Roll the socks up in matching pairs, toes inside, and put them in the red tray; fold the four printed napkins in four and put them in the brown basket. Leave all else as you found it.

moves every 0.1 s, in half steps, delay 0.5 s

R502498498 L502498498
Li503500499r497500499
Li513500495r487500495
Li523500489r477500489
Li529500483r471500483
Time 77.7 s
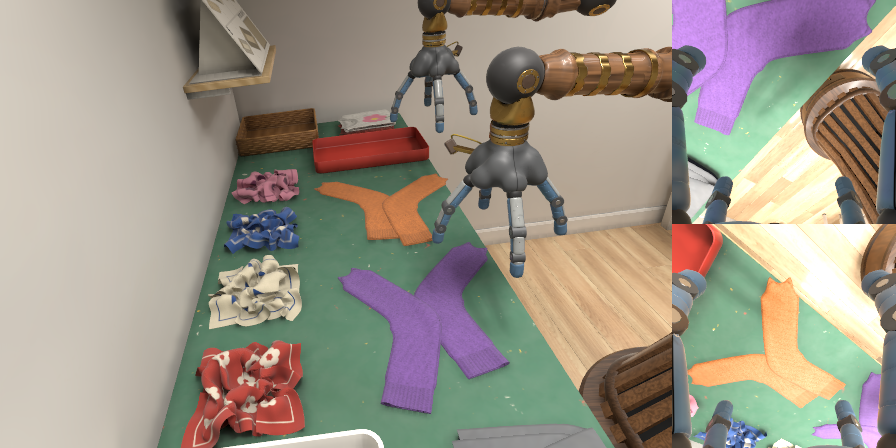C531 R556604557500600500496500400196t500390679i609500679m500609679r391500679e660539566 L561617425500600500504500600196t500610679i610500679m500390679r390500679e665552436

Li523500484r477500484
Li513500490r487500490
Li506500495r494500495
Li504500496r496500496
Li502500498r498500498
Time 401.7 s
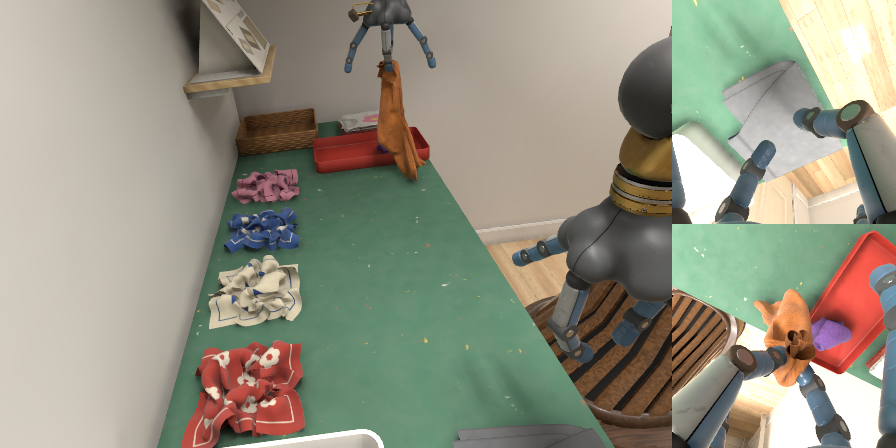C531 R528572573500600500520500598001t500495678i616500677m506515677r384500677e604510644 L563600341500600500595500531035t500527679i646500657m500473679r354500658e666538324

R502510492e490498495
R499518482
R499520478
R499522478
R501522478
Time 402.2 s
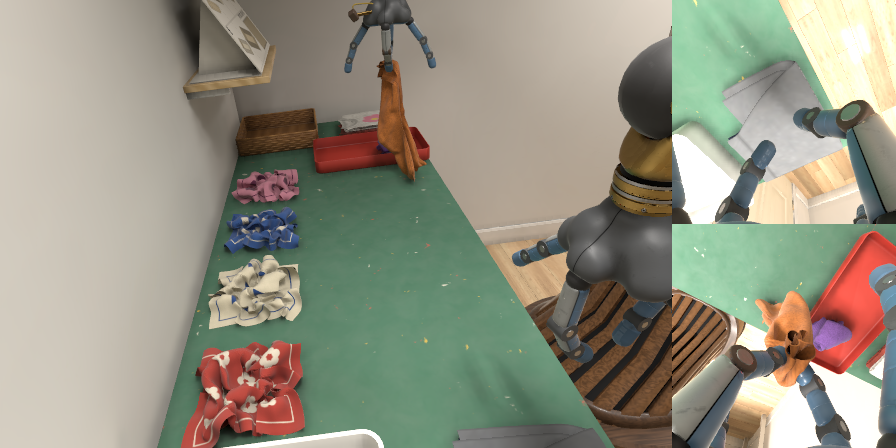C531 R528572573500600500520500598001t500495678i616500677m506515677r384500677e604510644 L563600341500600500595500531035t500527679i646500657m500473679r354500658e666538324

R501520478
R499520478
R499522480
R499522478
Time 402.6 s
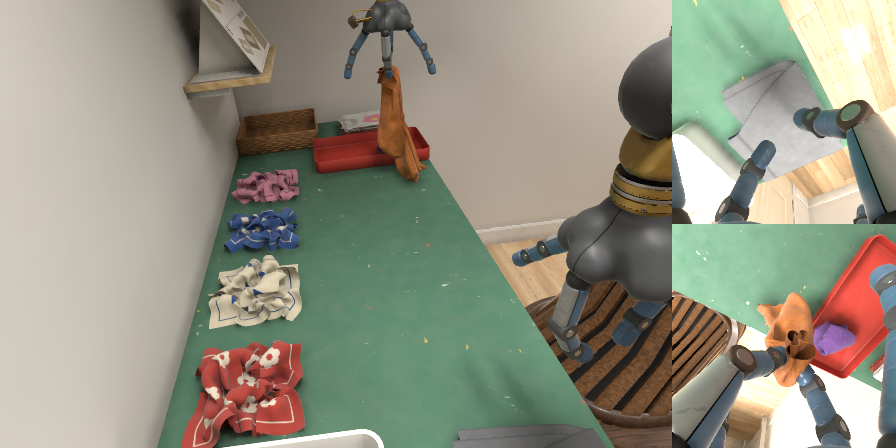C531 R527577568500600500520500598001t500495678i616500677m506515677r384500677e601512642 L563600341500600500595500531035t500527679i646500657m500473679r354500658e666538324

R499522478
R498522474e479508483
R500522472500498502500
R500524470
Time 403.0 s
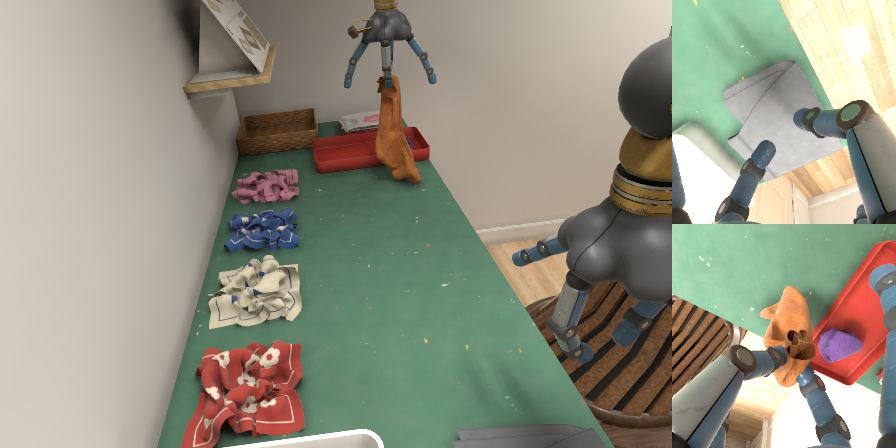C531 R527582563500600500520500598001t500495678i616500677m506515677r384500677e598516640 L563600341500600500595500531035t500527679i646500657m500473679r354500658e666538324

R500524468500496500500
R498524468
R498524470500498500500
R498524470498496500500
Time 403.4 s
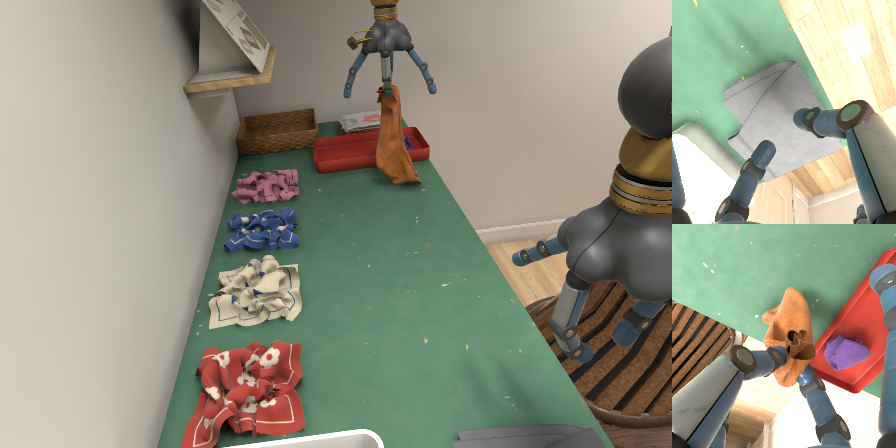C531 R526587557500600500519500598001t500495678i616500677m506515677r384500677e594518637 L563600341500600500595500531035t500527679i646500657m500473679r354500658e666538324

R498524470e479510479
R498524470500496502500
R498524470
R500524468500498500500
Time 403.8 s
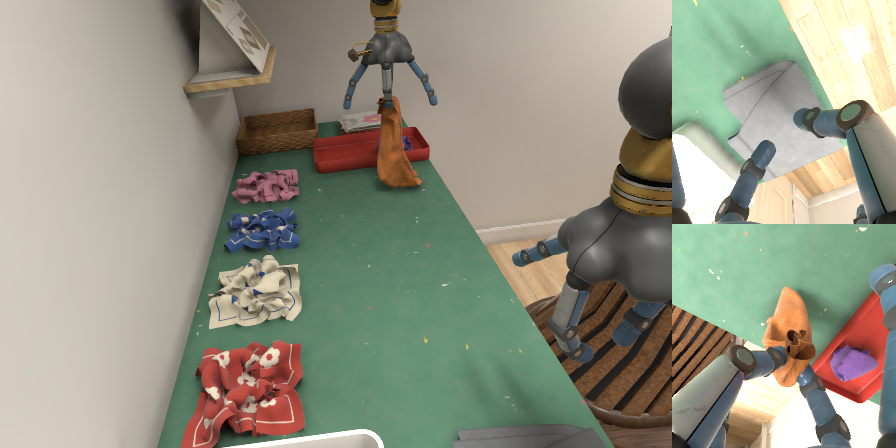C531 R525593550500600500517500599001t500495678i616500677m506515677r384500677e590522632 L563600341500600500595500531035t500527679i646500657m500473679r354500658e666538324

R500524470500496500500
R498524470
R498522472498498502500
R501512484
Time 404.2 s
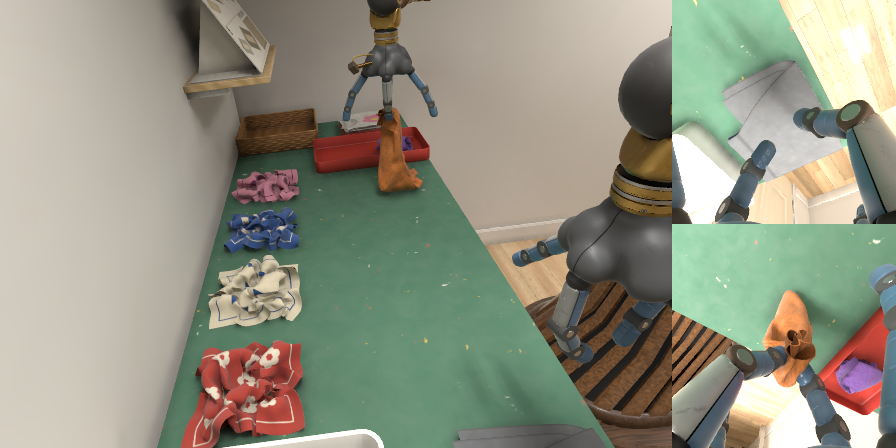C531 R524599543500600500515500599001t500495678i616500677m506515677r384500677e585525628 L563600341500600500595500531035t500527679i646500657m500473679r354500658e666538324

R502502496500498500500
hold
hold
hold
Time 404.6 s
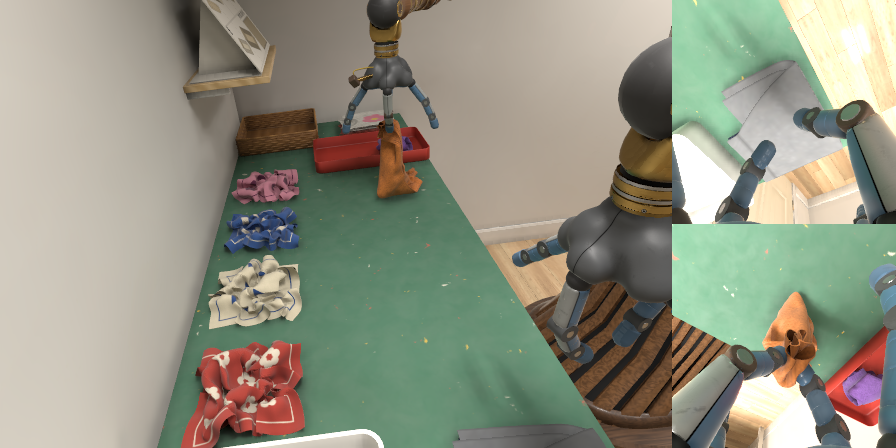C531 R523604536500600500512500599001t500495678i616500677m506515677r384500677e582529623 L563600341500600500595500531035t500527679i646500657m500473679r354500658e666538324

hold
hold
hold
hold
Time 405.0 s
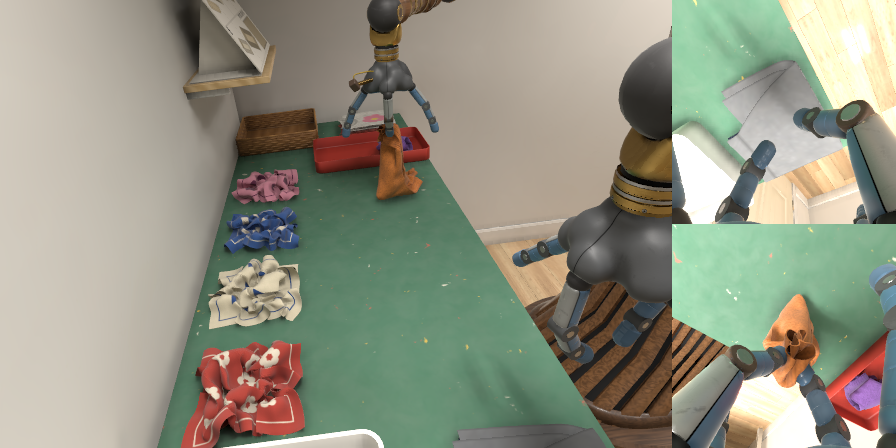C531 R523605535500600500512500599001t500495678i616500677m506515677r384500677e581529622 L563600341500600500595500531035t500527679i646500657m500473679r354500658e666538324

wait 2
R501508490500492500500
R499518478500484500500e481500481
R498522472500482500500e479500477
R498520472500480500500e481504477
R500518472500480500500e483506477
